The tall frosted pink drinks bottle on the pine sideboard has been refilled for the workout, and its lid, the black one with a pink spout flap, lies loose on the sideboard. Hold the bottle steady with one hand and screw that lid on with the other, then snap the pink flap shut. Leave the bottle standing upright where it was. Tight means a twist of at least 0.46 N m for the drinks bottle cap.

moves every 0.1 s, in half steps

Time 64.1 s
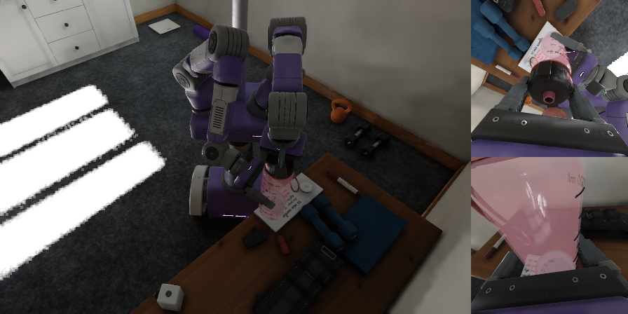C549 R534679366582532452449500414087e496598436 L530644370509596525406500534072e535589429

hold
L500502500498526500500
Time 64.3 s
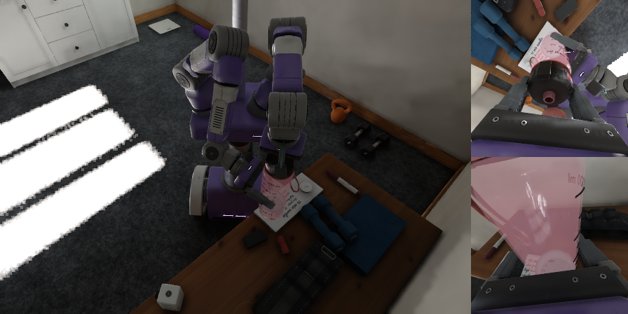C549 R534679366582532452449500414087e496598436 L530644370510596525407500537072e535589429

R500498502498500500500 L502502500498556500500
L502502500498580500500
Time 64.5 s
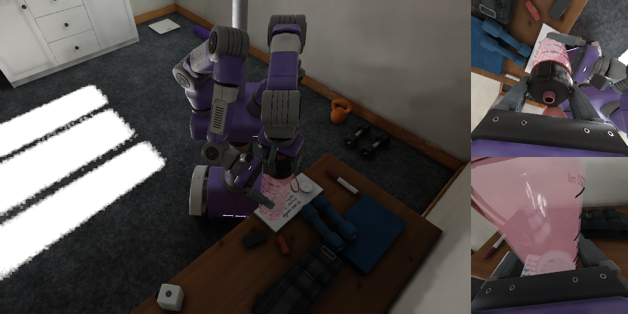C549 R534679366581531451449500414087e496598436 L531644370516597521420500560072e535588431

L502502498498598500500
L502502496498604500500
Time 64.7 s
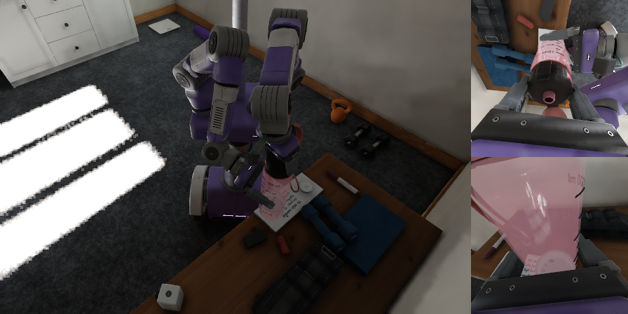C549 R534679366581531451449500414087e496598436 L531644370522597513449500586072e535586434

L500502496500606500500
L500502498500606500500
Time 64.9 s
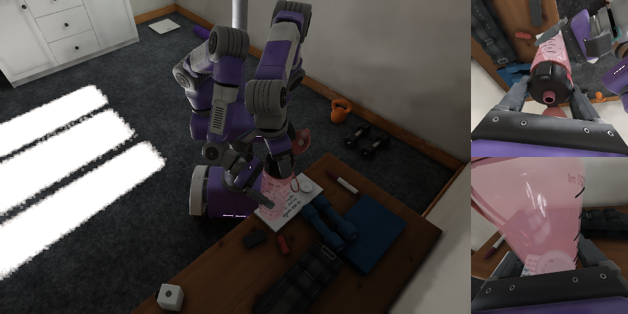C549 R534679366582531451449500414087e496598436 L531645369526596503487500599072e537583438

R500496500 L500500498500606500500
L500500498500604500500
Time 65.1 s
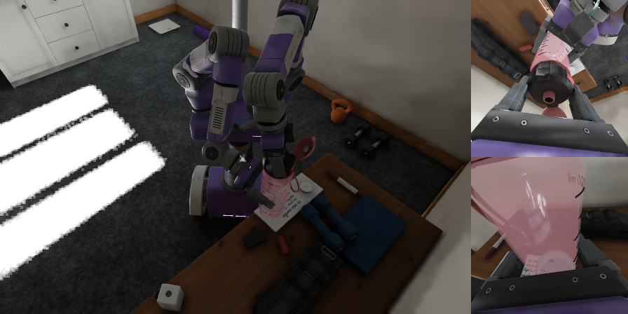C549 R534679366582531451449500414087e496598436 L531644369525596492527501596072e541580442

L500502498500604500500
L500502498502606500500
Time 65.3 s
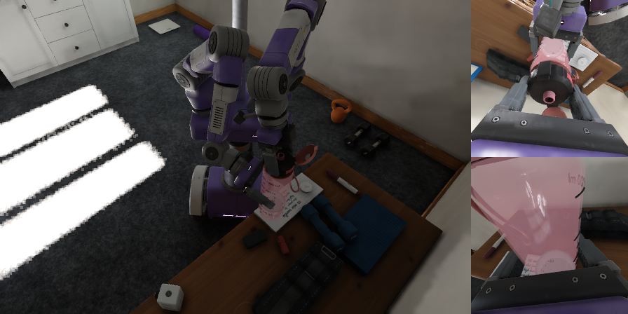C549 R534679366581531451449499414087e496598436 L531645369520596483562501578072e547578446

L498502500502606500500
L498502500502606500500
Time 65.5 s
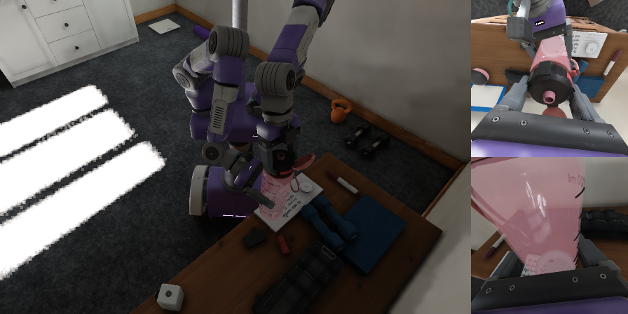C549 R534679366581531451449499414087e496598436 L531645368512596476588501547072e553576449

L498502500502606500500
L498502502502604498500
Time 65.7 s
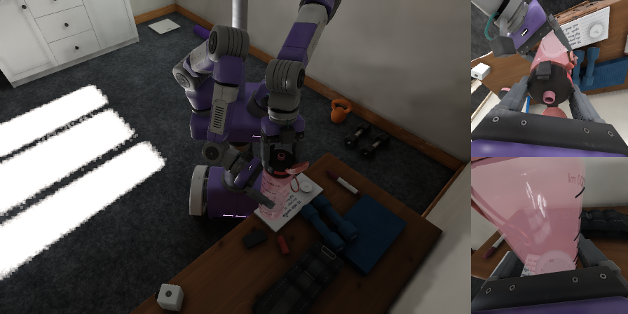C549 R534679367581532451449499414087e496598436 L530645368502596473600501509072e558576451

L498502502500606498500
L498502502500606498500
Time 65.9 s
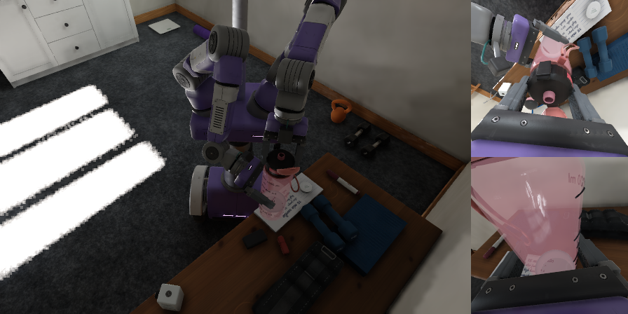C549 R534679367581531451449499414087e496598436 L530645368491596474595500469072e561576452

L500504502502606498500
L500502502502606498500
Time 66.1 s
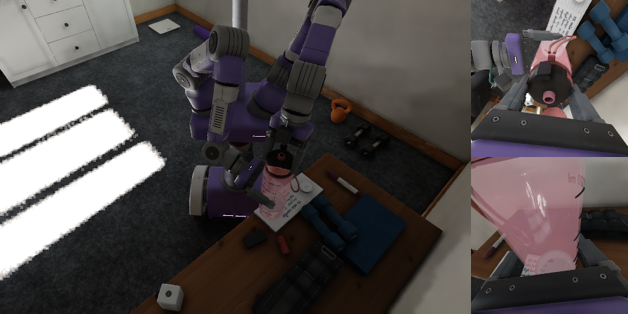C549 R534679367581532451449499414087e496598436 L530645368482596480575500434072e564577451

L500502502500606498500
L500504504500606498500
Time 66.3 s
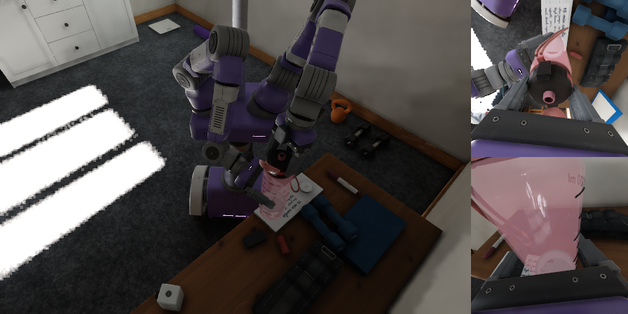C549 R534679366581532451449499414087e496598436 L530645369476596488543500410072e565579448

L500504504500606498500
L500504502500608498500
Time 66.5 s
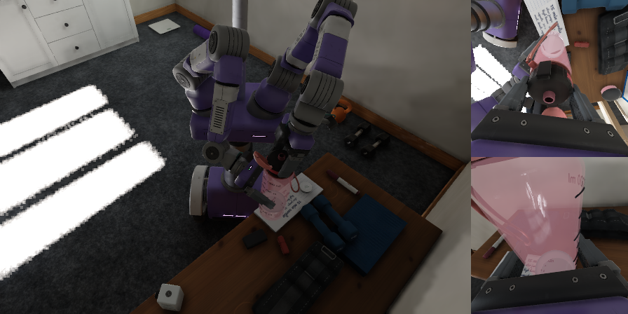C549 R534679366581532451449499414087e496598436 L529645369473596499504500400072e565581443

L502502502500608498500
L502502502498606498500
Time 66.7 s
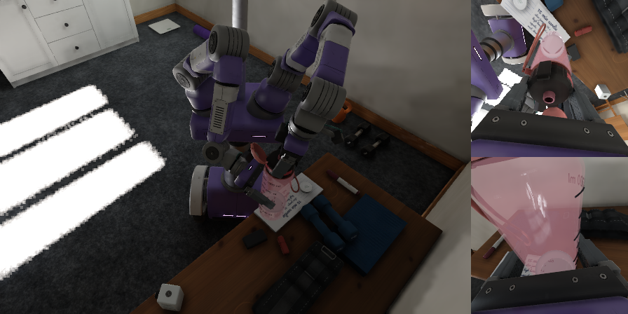C549 R534679366581532451449499414087e496598436 L529645369475596509464500407072e565584437

L502504502498606498500
L504504502498606498500
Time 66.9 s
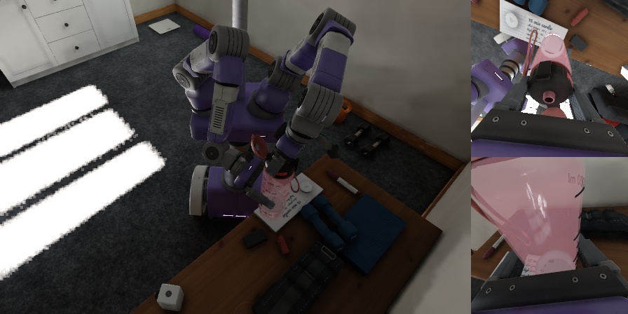C549 R534679366581531451449499414087e496598436 L530645370481596518430499429072e563588432

L504504500498604498500
R500498502500494498500 L504502500498596498500
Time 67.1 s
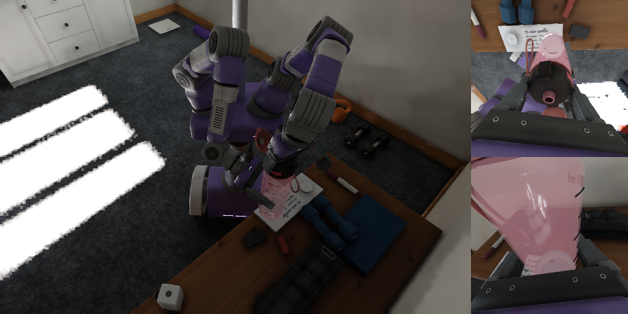C549 R534679366582531451449500414087e496598436 L530645370489596524408499460072e561591428

R500498504500488498500 L502502500498586498500
R500498504502484500500 L502502500498572498500
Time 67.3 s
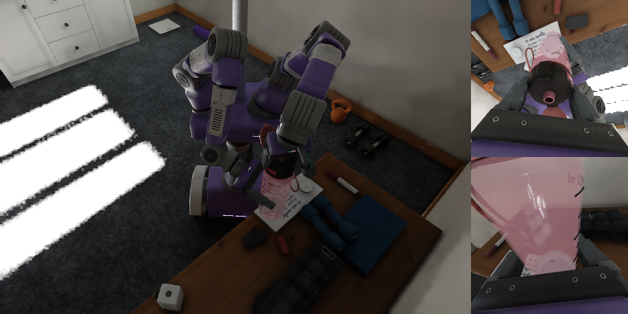C549 R534679367584531456453500412087e495599435 L530645370497597526401500490072e559593425

R500498504502482500500 L502502498498558498500
R502496504500480500500 L502500500498546498500
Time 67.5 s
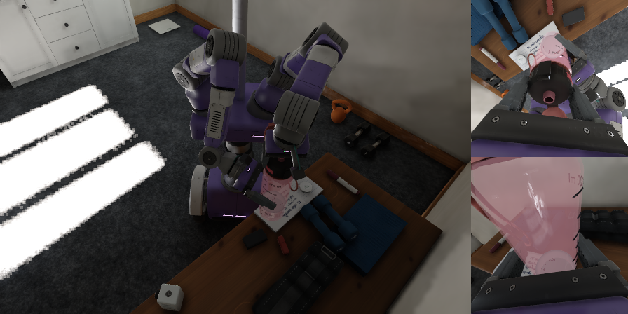C549 R534679367586531461458500409086e494599433 L530645370502597525400500509072e558594424

R502496506500478500500 L500500500500538500500
R502498506500484500500 L498500500500526500500
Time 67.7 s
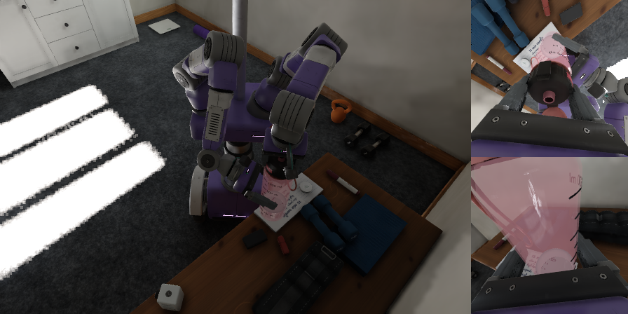C549 R534679367588532465463500407086e493600432 L531645370505597525402500519072e558594424

R504498504498488500500 L498502500500516500500
hold
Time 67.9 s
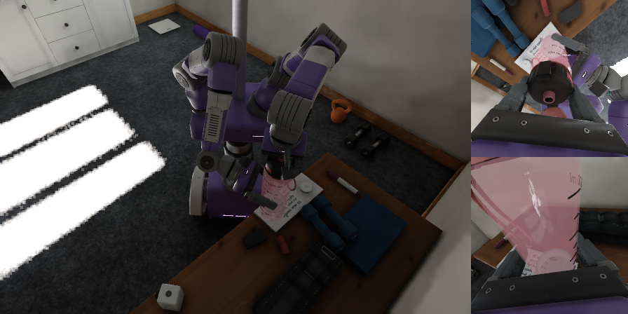C549 R534679367589531467465500406085e493601431 L531645370506597525402501522072e557594423

R500498500500502500500 L500498500500498500500
R500498500500502500490
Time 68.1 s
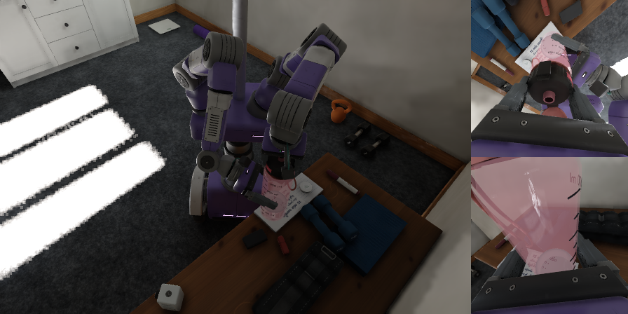C549 R534679367589531467465501406085e492601431 L531645370507597525402501522072e557594423

hold
L500500500
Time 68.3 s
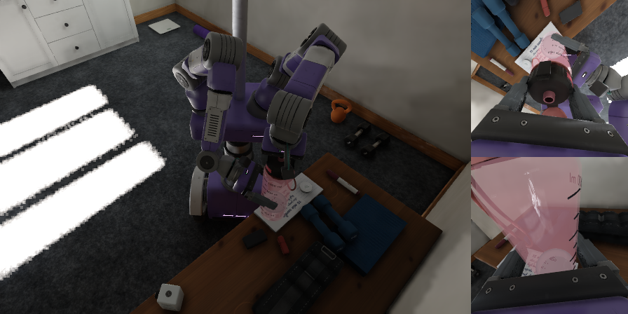C549 R534679367589531467465501406085e492601431 L531645370507597525402501522072e557594423

hold
hold
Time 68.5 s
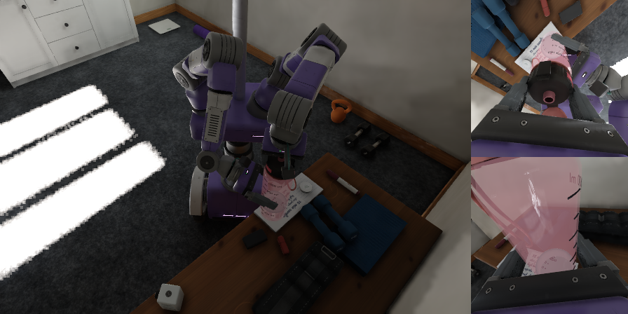C549 R534679367589531467465501406085e492601431 L531645370507597525402501522072e557594423

R498498500 L498500500500496502514
L498496500500496504500
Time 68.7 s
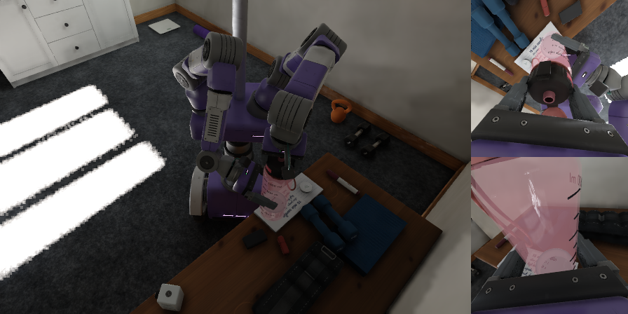C549 R534679367589532467465501406085e492601431 L531645370506597525402501521072e557594423

R500498498498504500500 L498484500
L496468500500494502490
